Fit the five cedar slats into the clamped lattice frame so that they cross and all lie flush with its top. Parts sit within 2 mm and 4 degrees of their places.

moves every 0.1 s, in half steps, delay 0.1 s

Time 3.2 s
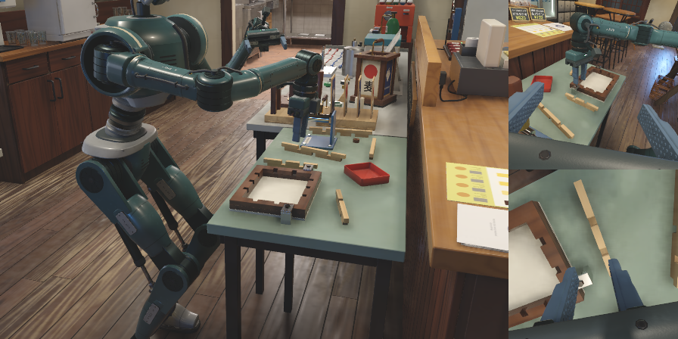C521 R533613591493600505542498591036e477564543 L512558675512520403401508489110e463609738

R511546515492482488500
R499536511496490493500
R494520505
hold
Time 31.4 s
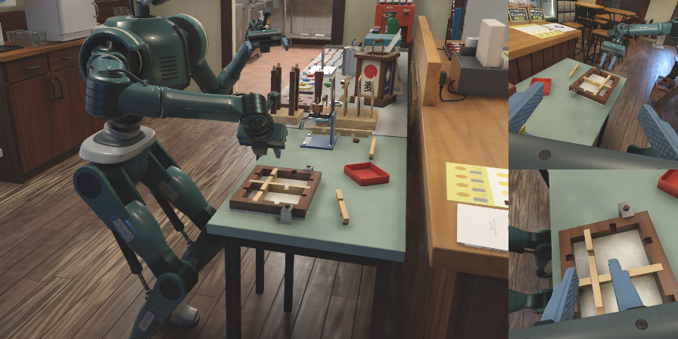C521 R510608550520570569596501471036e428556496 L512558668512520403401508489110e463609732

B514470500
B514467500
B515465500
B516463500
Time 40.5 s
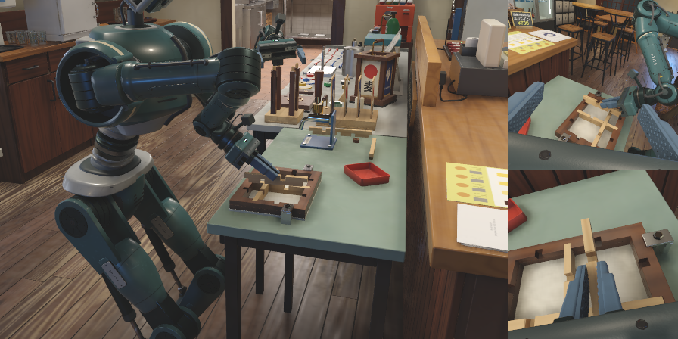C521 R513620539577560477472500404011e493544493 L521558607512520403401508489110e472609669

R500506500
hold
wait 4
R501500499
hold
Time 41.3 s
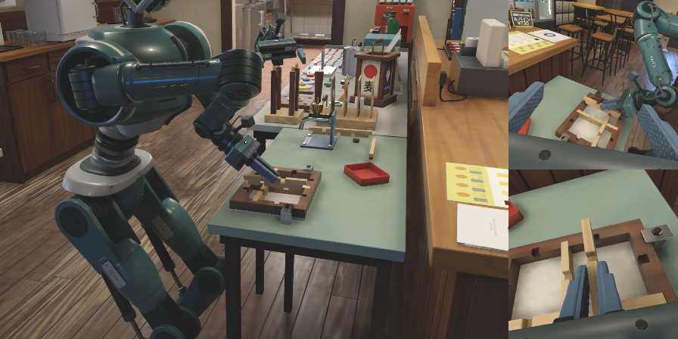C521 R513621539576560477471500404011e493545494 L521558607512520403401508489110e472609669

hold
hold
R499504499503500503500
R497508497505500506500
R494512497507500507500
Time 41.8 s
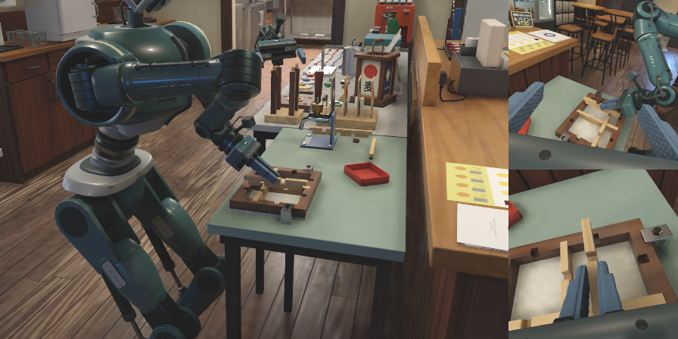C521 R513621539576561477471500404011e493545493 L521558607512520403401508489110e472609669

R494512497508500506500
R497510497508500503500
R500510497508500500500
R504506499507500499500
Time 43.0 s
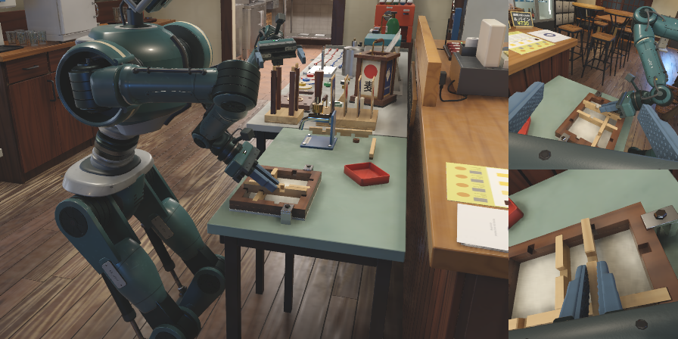C521 R513627538577562486471514405011e492550487 L521558607512520403401509489110e472609669

R498506489
R496506487
R499506490497500500500
R499504490496498501500
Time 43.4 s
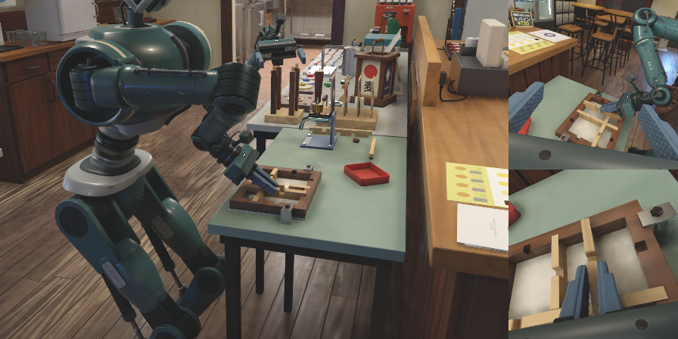C521 R512628537577562486471515405011e492551487 L521558607512520403401508489110e472609669

R499504493493496501500
R499506496487498504500
R500508500481502506500
R501510501481502506500
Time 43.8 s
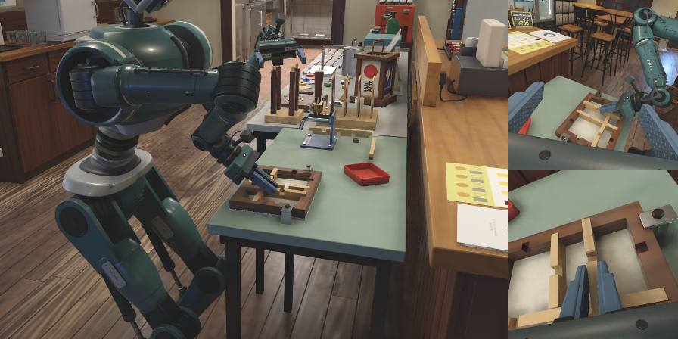C521 R512628537577562483472509404011e492550488 L521558607512520403401508489110e472609669

R501508501486502505500
R500508500491500502500
R500508500
hold
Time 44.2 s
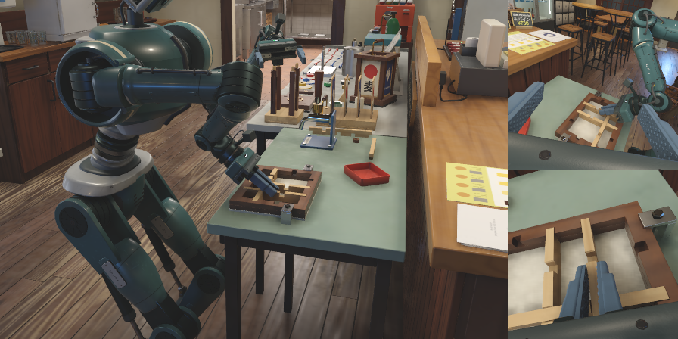C521 R512630537575562477471500404011e493551493 L521558607512520403401508489110e472609669

hold
hold
R500502500500500500515
hold
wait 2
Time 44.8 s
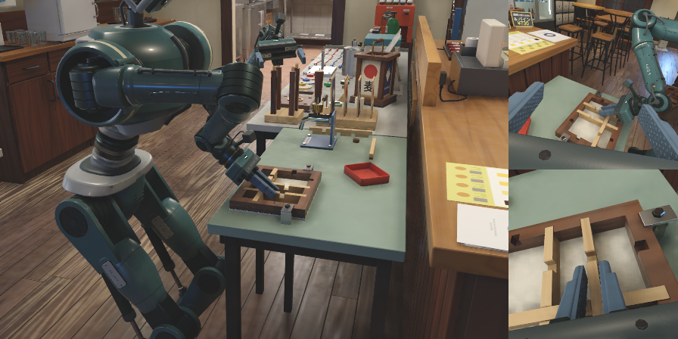C521 R512630537575562477471500404020e493552493 L521558607512520403401508489110e472609669

hold
hold
R500492500500500500510 L498502507500498500460
R496478501 L496504517501494501460
R494452497 L491510538506486503460
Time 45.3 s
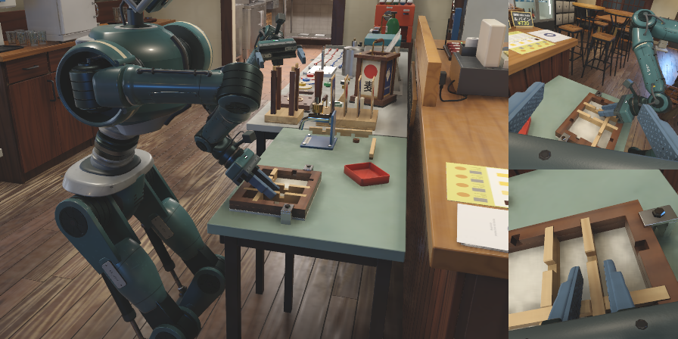C521 R512630537575562477471500404028e493551493 L521558607513520403401508489105e471609669

R498424489500496500500 L487518563508476506460
R507410472499492499500 L486524580510470508460
R519408453499488499500 L489526586511466509460
R528412436500486497500 L495530589511466509467
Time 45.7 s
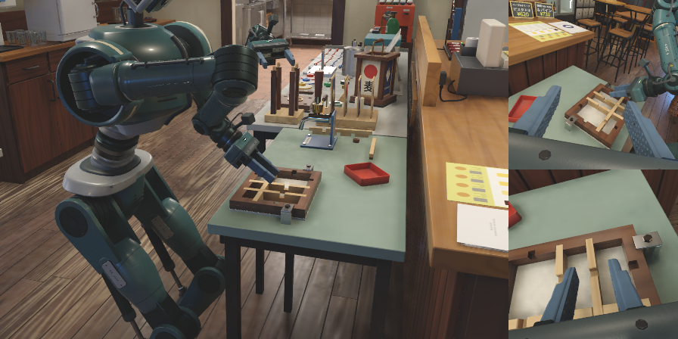C521 R512616535576562479474500403036e490540486 L518562619527525407404506474069e463611670

R530414429499484496500e416414396 L502534588509466510500
R525416426499482496500 L510538588509466510500e440494511
R519418426499482496500 L519542586509466510500e441490516
R509418424499482496500 L529546582509464513500
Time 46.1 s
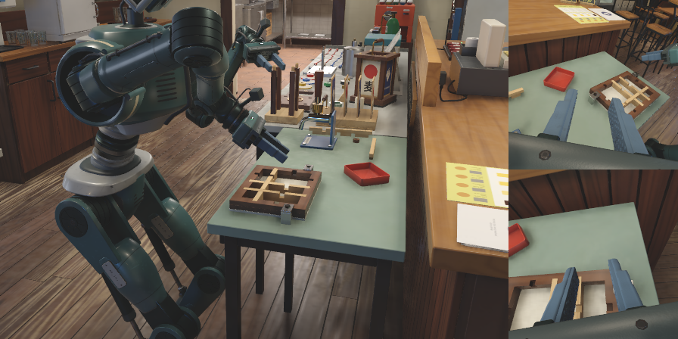C521 R518598520579560488485500401036e473523465 L519569638547534418413502451036e452612670

R502414422499480496500e348498395 L539550581508464515500
R492414423500480497500e339536398 L552554577506466513500
R484418423500480497500e340560413 L560560572506466513500
R474420424499478496500e344578436 L572562564506466513500
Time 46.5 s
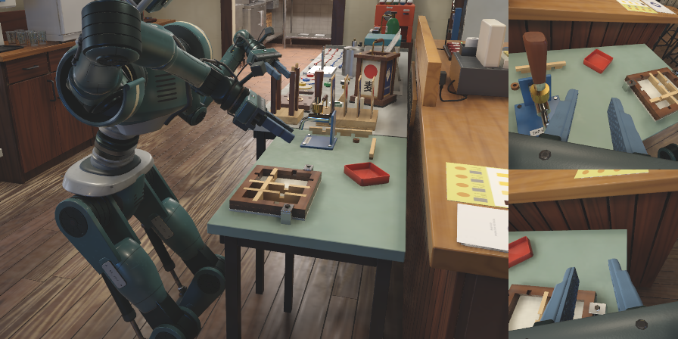C521 R519581505581558500500500400036e442521443 L526579655562543434428497431036e446611672

R467420425497478494500e355588457 L579562557505468512500
R461428430499480496500 L586562549504472510500
R459438440499482496500 L589562544502474509500
R465454456500486497500 L590560539502474509500
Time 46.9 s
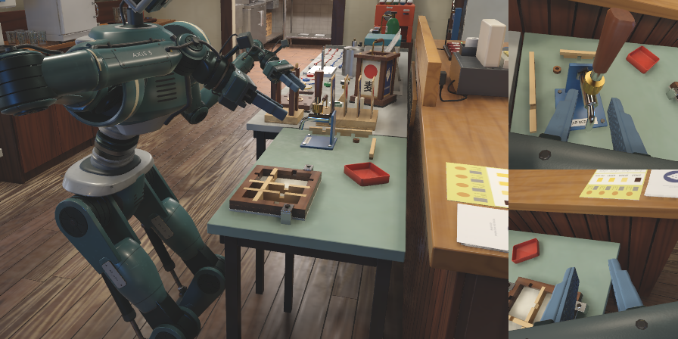C521 R512564490582556513515500401036e412539433 L542592667570551450446494416036e449610673

R476472471499490499500 L590560537501474510500
R487486485500494500500 L592562535501476510500
R495496494 L590562534500478508500
L582560525501480507500
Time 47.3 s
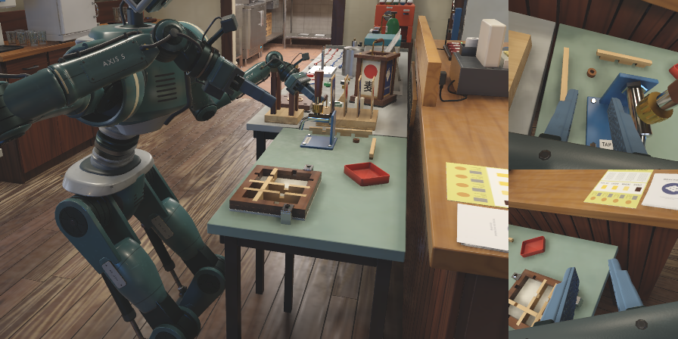C521 R507557483581554520524501403036e402549433 L564607677574557465463491407036e460607675

L569558516501484504500e547500489
L552548507500490503500
L534536499
L516518496500498500500
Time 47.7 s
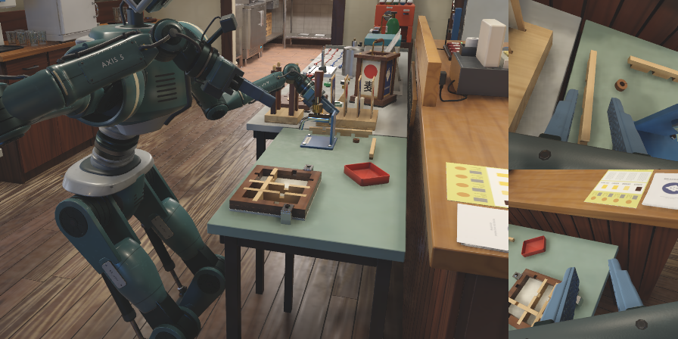C521 R507557483581554520524501403036e402549433 L576617680575560472473489404036e466607673

L506508497
hold
L501500499
hold
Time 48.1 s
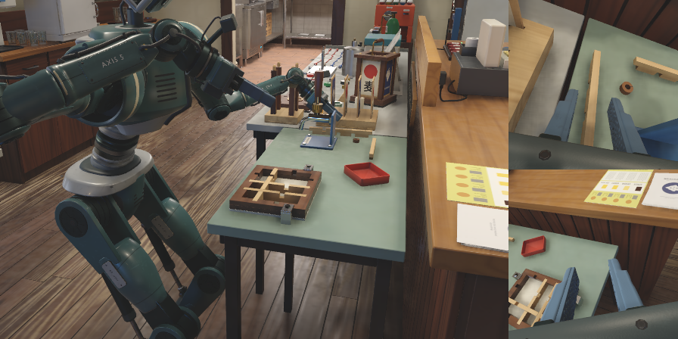C521 R507557483581555520524500403036e402549433 L578620679575560472473489404036e468607672

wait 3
L500500497
hold
L500500500
hold
L500500500
L510506496
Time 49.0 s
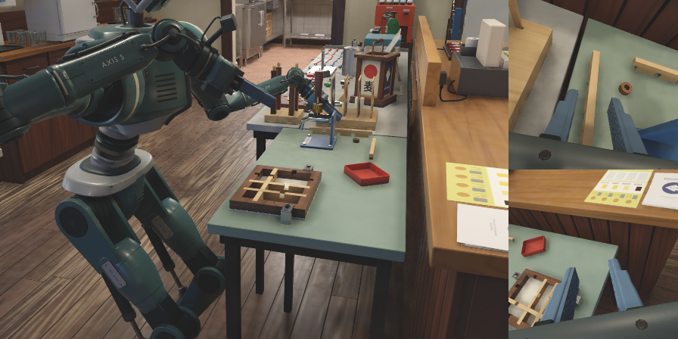C521 R507557483581555520524500403036e402549433 L578620679575560472473489404036e468607672

L522514491
L533524486
L538532485
L528536486
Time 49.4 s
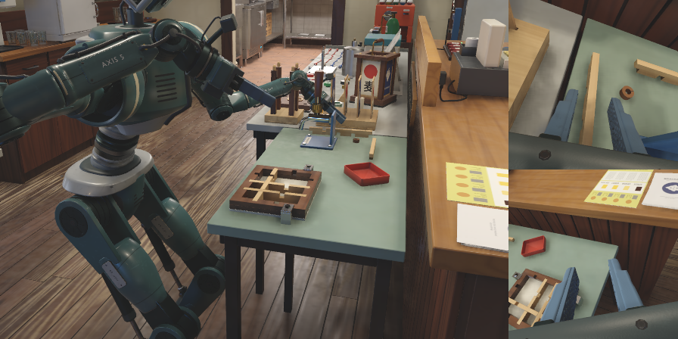C521 R507557483581555520524500403036e402549433 L582622677575560472473489404036e471607671

L517536489
L506528495
L503518497
hold
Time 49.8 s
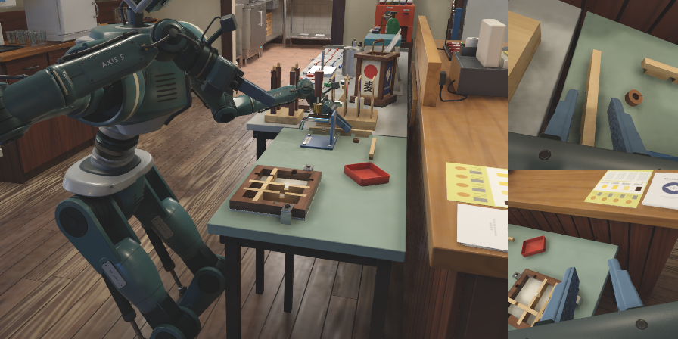C521 R507557483581555520524500403036e402549433 L587629675575560472473489404036e474608669

L500502500
hold
L497500500501500501464
hold
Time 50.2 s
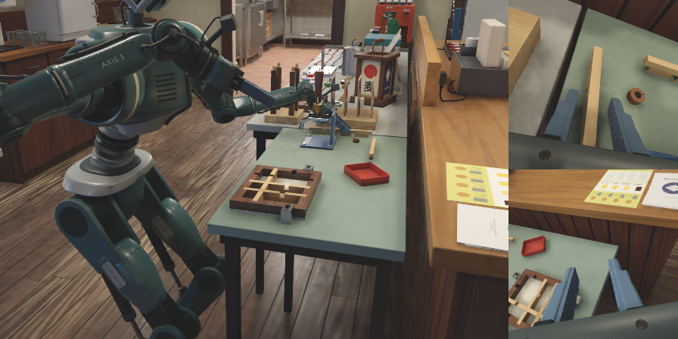C521 R507557483581555520524500403036e402549433 L587630675575560472473489404036e474608668

L500500500
hold
hold
hold
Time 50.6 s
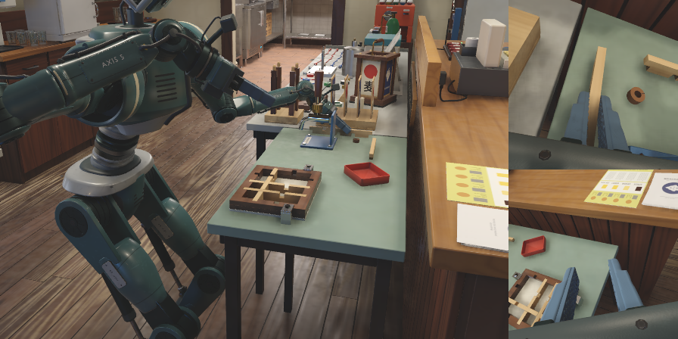C521 R507557483581555520524501403036e402549433 L586630675575560473473489404011e474608669

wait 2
L501490501
L501478501
L501458504e505492506
L501440507
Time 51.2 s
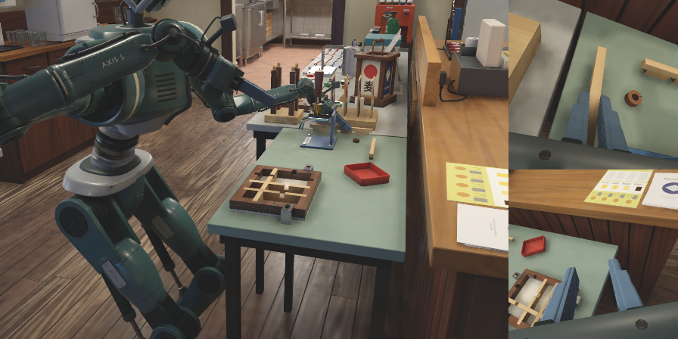C521 R507557483581555520524501403036e402549433 L587627675575560473473489404011e474608669

L502424509
L502416509
L504406510
L504400510
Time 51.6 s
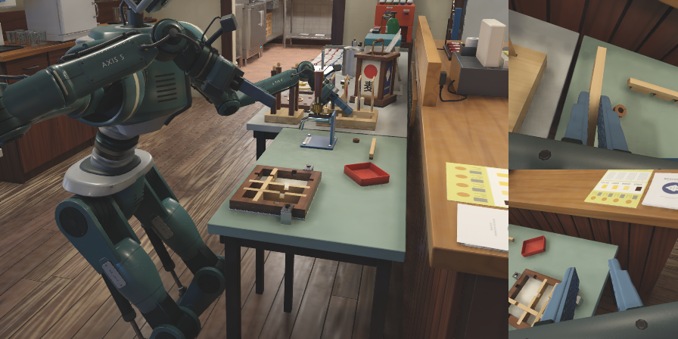C521 R507557483581555520524500403036e402549433 L587611677575560473473490404011e476603673

L504394510e526456520
L504390510
L505388512
L504388510
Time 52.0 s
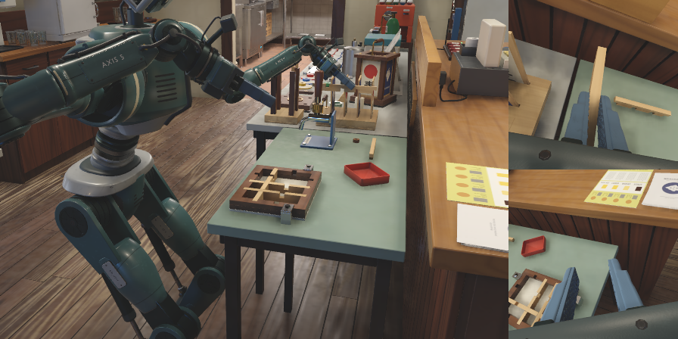C521 R507557483581555520524500403036e402549433 L588586679575560472473489404011e483589679

L499390501500502497500
L492392488500506497500e521442514
L481406461500516500500e520454507
L469424433500524500500
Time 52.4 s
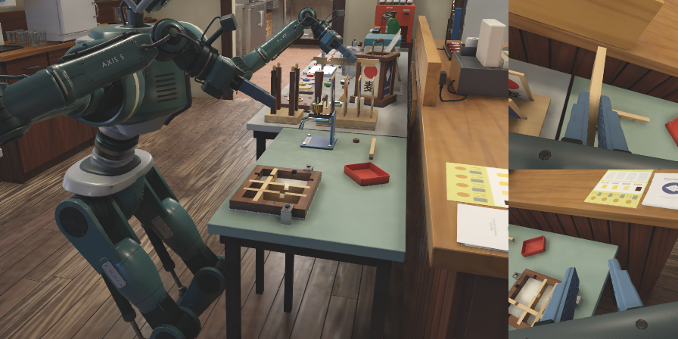C521 R507557483581554520524500403036e402549433 L587566678574560470470490405011e486580682

L460450409501530499500
L452470397501534499500
L451486393501534499500
L450494392500536500500e509522486
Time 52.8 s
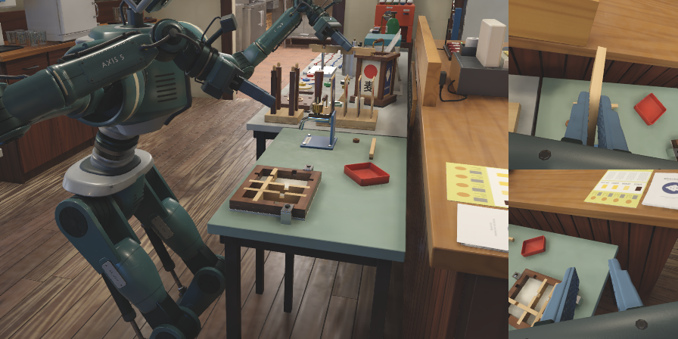C521 R507557483581555520524500403036e402549433 L576556656566560454448492415011e488577682

L448500390500536500500
L450500392501534499500
L450500392501534499500
L448500393499536499500e519514480
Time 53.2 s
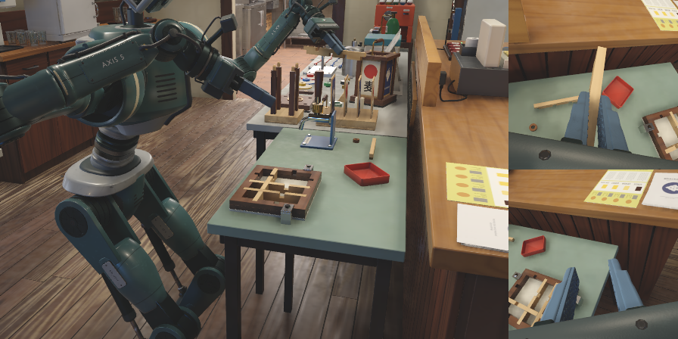C521 R507557483581555520524500403036e402549433 L567556636555560442431494428011e490580680

L448500393499536499500e524514476
L448500393501534499500e528510474
L448500393501534499500
L448500396499534499500
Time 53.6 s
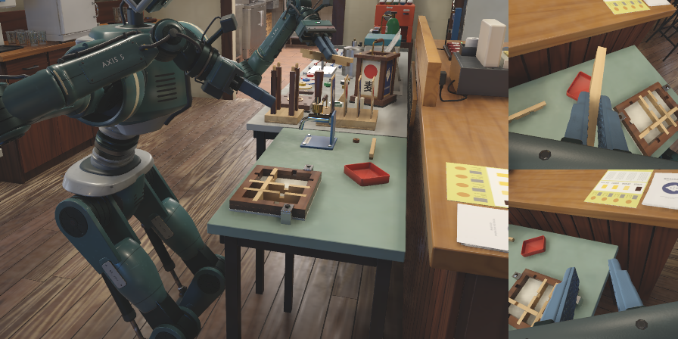C521 R507557483581555520524501403036e402549433 L556556614539561431415495448011e494582676

L448498396499534499500
L448498396500534497500
L447500394500534497500e546508444
L447500394499534499500
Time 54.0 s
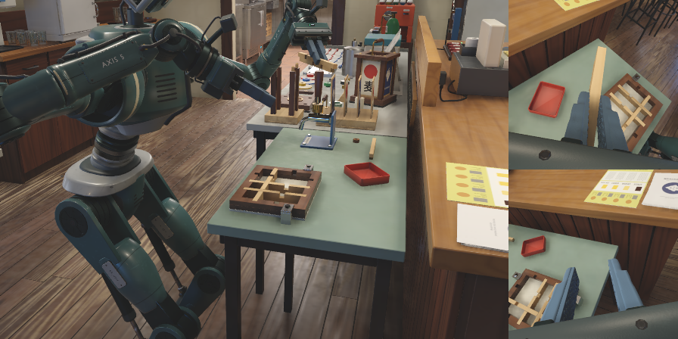C521 R507557483581555520524500403036e402549433 L543556589520560423404497473011e504584665

L447500394500534500500
L447500397500534497500
L447502397500534497500
L448504399499534499500
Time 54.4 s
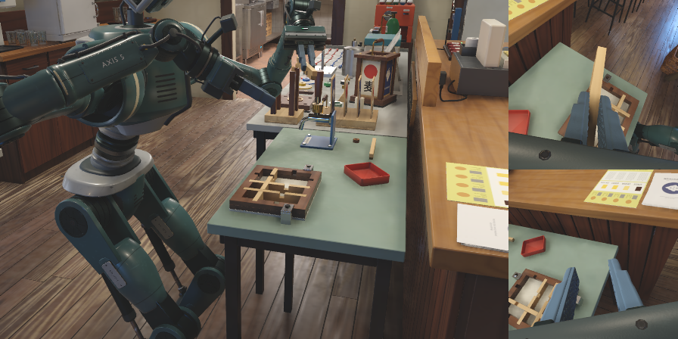C521 R507557483581555520524500403036e402549433 L533556570503561420400498495011e511584655

L448514401499532499500e526512419
L449528403499532499500
R500500500 L456552416499528499500
L465574432499524499500
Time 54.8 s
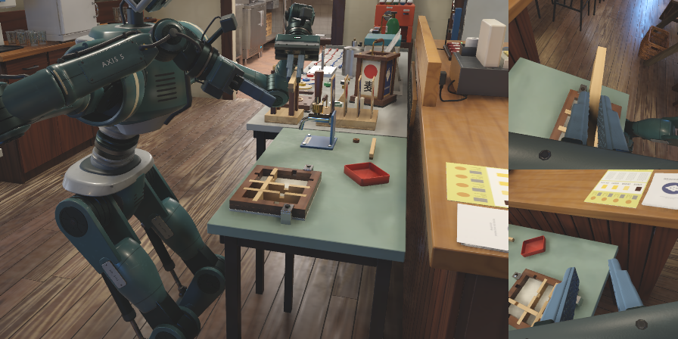C521 R507557483581555520524500403036e402549433 L522560549485560422402499518011e517586638

L475592458499514499500
L487606480500508500500
L495612494
L500612500e449558527
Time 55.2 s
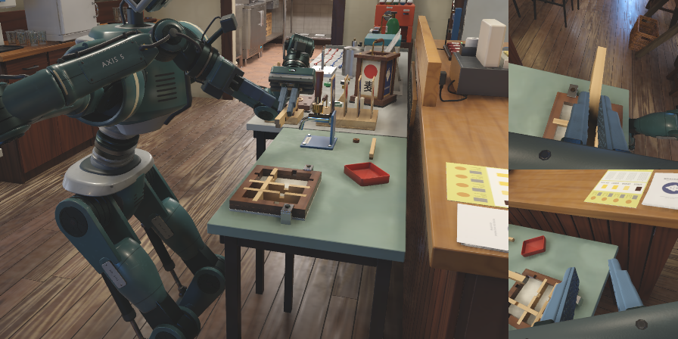C521 R507557483581555520524501403036e402549433 L518580541477560423404500528011e512596635

L500610503e448554526
L500610503
L499602501
L500592500
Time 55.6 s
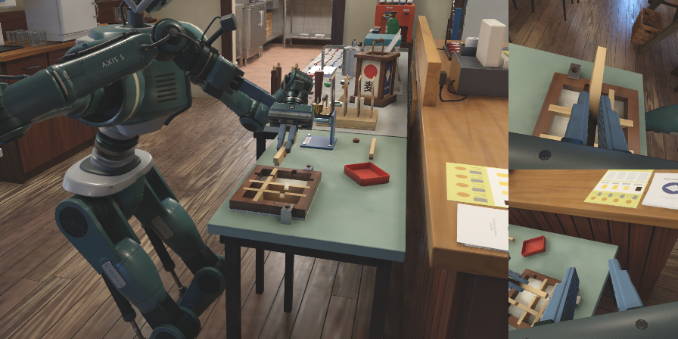C521 R507557483581555520524501403036e402549433 L518604541477560423404500528011e502607641

L501572501
L499558501501500499500
L500536500
L500520500
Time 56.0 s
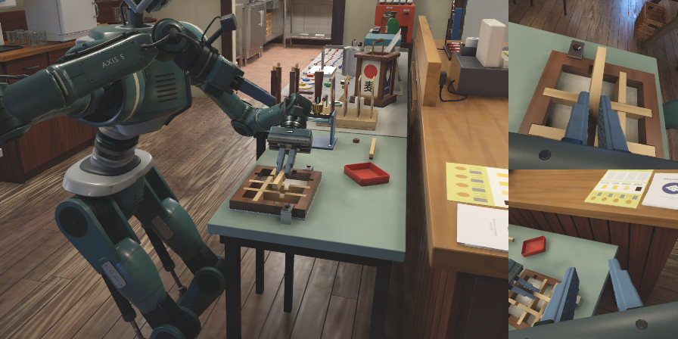C521 R507557483581555520524500403036e402549433 L518618541478560423404500528011e495612643

L500508500
hold
hold
L501510499504500504500
L501520499508500506500
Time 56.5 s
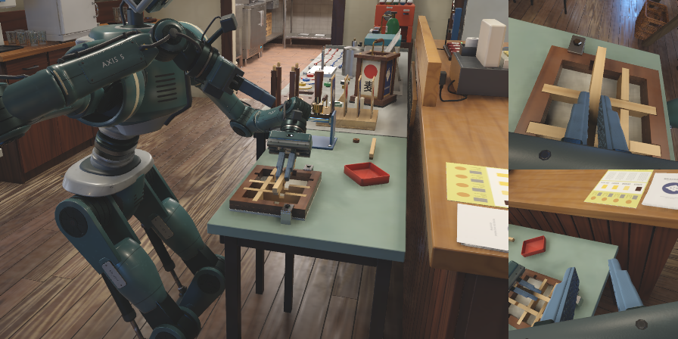C521 R507557483581555520524500403036e402549433 L518620541478560423404500528011e494613644

L501520499508500509500
L501512499505500509500
L499506496503500506500
L498504491501500504500
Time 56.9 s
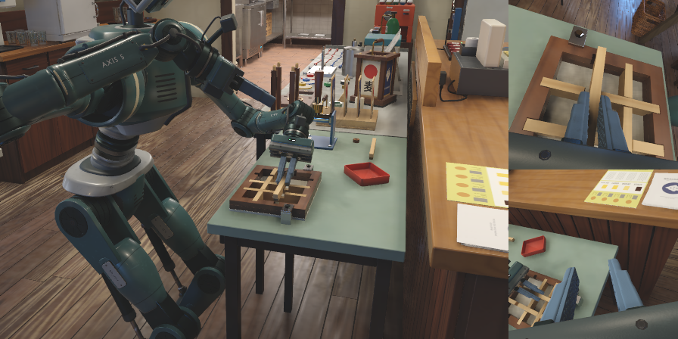C521 R507557483581555520524500403036e402549433 L518623541474562426404493528011e495613642

L498506491501500504500
L497506494500500506500
L500504497498500507500
L500508500500500508500
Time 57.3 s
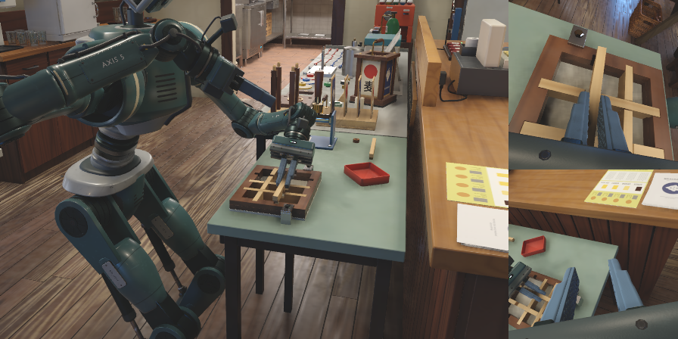C521 R507557483581555520524500403036e402549433 L518624540472562426404490528011e495613641

L500514500500500506500
L501516501
L506512500499498501500
L511506498
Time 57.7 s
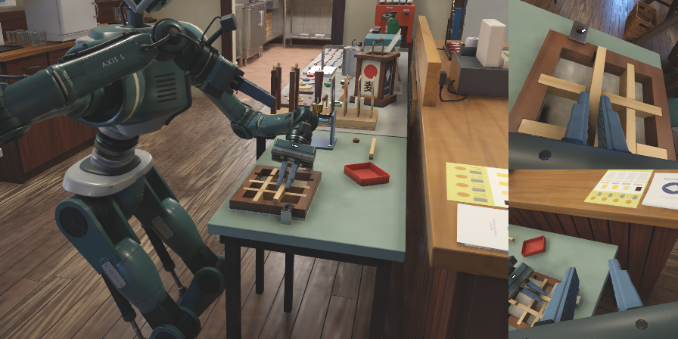C521 R507557483581555520524500403036e402549433 L518626540470560426405486528011e495614640

L511506498
L511504498
L510502499499500496500
L508502500499502493500
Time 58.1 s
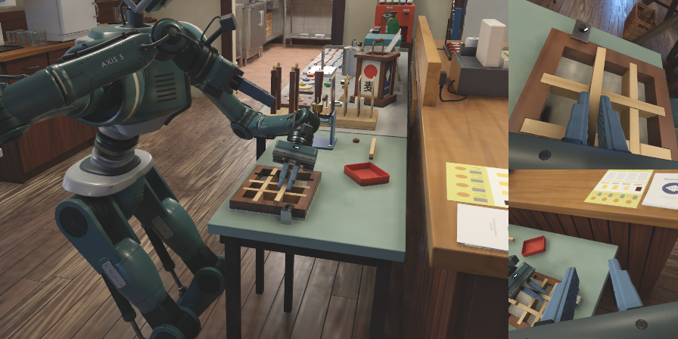C521 R506557483581554520524500403036e402549433 L519627539469560426405485528011e495614640

L506504500496500487500
L501506501495500483500e484508509
L501508501495498483500
L501508501495498486500
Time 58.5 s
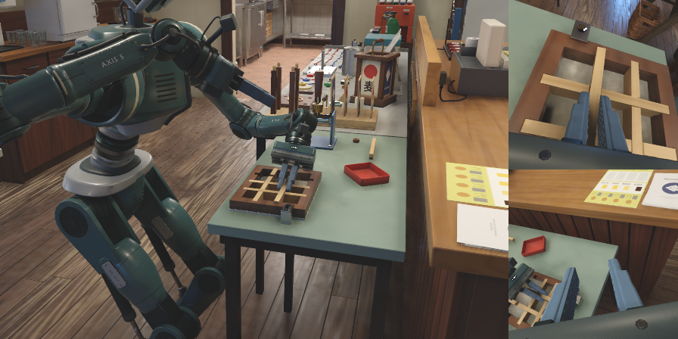C521 R507557483581554520524500403036e402549433 L519627540474560425404494528011e492615641

L501508501498500491500
L500508500
hold
hold
